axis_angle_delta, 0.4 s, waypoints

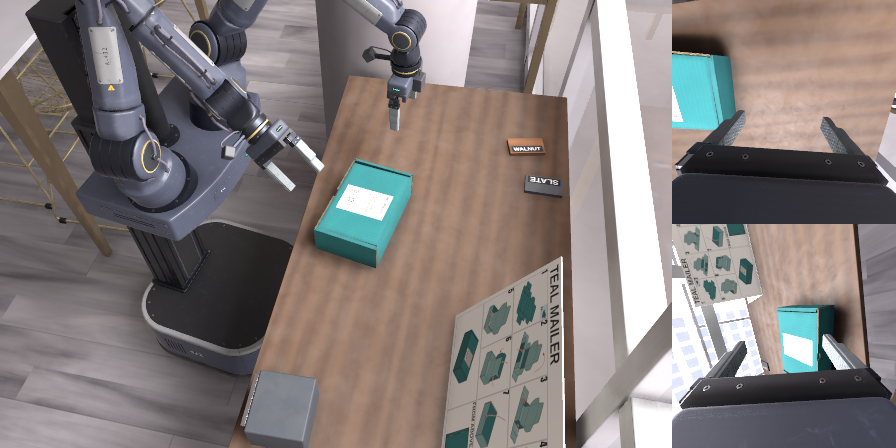R 401 -85 200, 76 -14 -64, -64 3 -77, 110. L 529 234 153, 0 2 -100, 6 100 2, 110. Base. Camera 810 -831 1112, -26 56 -79, 93 36 -5

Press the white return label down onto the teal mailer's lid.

done
